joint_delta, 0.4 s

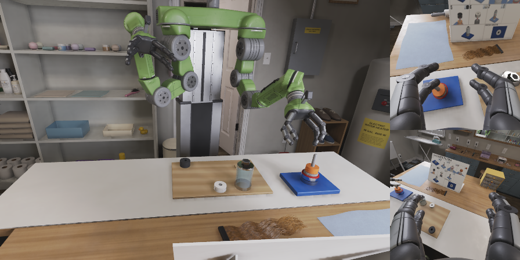R joints 67 -22 80 112 131 -150 131, 378 -344 411, 89 11 -45, 19 -97 15, 126, tips 18 -74 147, 18 74 147, -18 74 147, -18 -74 147. L joints -3 -21 67 78 40 -90 102, 625 116 183, 73 -26 -63, -34 -94 -1, 62, tips 18 39 147, 18 -39 147, -18 -39 147, -18 39 147. Torso joints 720. Base. Camera 1125 -434 468, -88 29 -38, 30 95 3

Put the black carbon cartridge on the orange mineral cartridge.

Ri500500500m500500500r500500500 L389464518520494491515492t500496500i500505500m500505500r500495500 B500500500
